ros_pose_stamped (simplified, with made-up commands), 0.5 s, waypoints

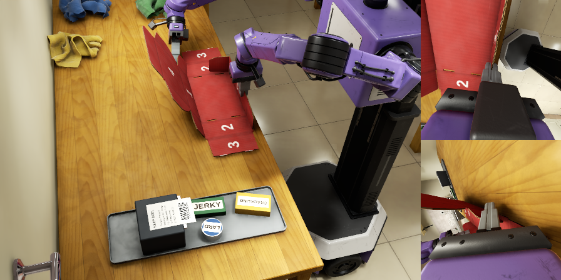R 591 -305 38, 19 78 -60, -1 -61 -79, 0. L 409 -54 64, -1 -15 -99, -100 1 1, 2. Base. Camera 772 1020 1028, -16 -67 -73, -97 23 0
right_pose: {position: {x: 0.5906, y: -0.3049, z: 0.0379}, orientation: {x: -0.893, y: 0.045, z: -0.082, w: 0.440}}
right_gripper: {position: 0.0000}
left_pose: {position: {x: 0.4090, y: -0.0542, z: 0.0636}, orientation: {x: 0.703, y: -0.707, z: 0.050, w: 0.059}}
left_gripper: {position: 0.0025}
base: {forward: 0.0000, left: 0.0000, turn_left: 0.000}

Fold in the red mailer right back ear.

right_pose: {position: {x: 0.5205, y: -0.2323, z: 0.0509}, orientation: {x: -0.966, y: 0.027, z: -0.234, w: 0.110}}
left_pose: {position: {x: 0.4088, y: -0.0553, z: 0.0625}, orientation: {x: 0.704, y: -0.704, z: 0.055, w: 0.070}}
left_gripper: {position: 0.0000}
base: {forward: -0.0001, left: 0.0000, turn_left: 0.000}
